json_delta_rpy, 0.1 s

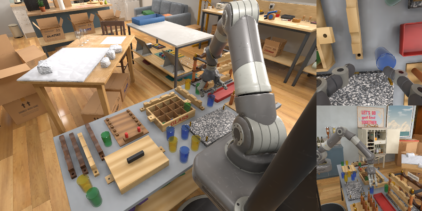R 543 -356 127, -1 -2 -100, -16 -99 2, 56, tips 0 -41 176, 30 125 157, 0 39 178, -30 125 157. Base. Camera -80 447 784, 66 -43 -62, -56 -82 -3

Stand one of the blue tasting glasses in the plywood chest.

{"arm": {"position": {"x": -1.1, "y": -12.5, "z": -0.5}, "rotation": {"roll": 0.0, "pitch": -0.1, "yaw": 2.9}}}
